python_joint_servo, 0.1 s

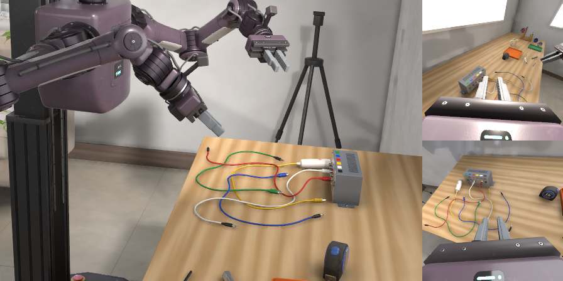R joints 108 100 -87 138 -60 3 -70, 449 -273 218, 64 34 -69, 41 -91 -7, 20. L joints 52 55 -30 115 -57 3 -98, 553 90 289, 50 -77 -38, -83 -55 3, 20. Torso joints 642. Base. Camera 679 -1648 683, -16 93 -34, 98 19 5
right.servo_j([1.877, 1.744, -1.525, 2.403, -1.050, 0.051, -1.225])
right.gripper.move(0.020)
left.servo_j([0.913, 0.965, -0.516, 2.002, -0.987, 0.052, -1.705])
left.gripper.move(0.020)
torso.move(0.642)
base.move(0.000, 0.000, 0.000)

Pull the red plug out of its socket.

right.servo_j([1.831, 1.540, -1.544, 2.323, -1.044, -0.055, -1.080])
left.servo_j([0.969, 0.926, -0.560, 2.004, -1.059, -0.077, -1.555])
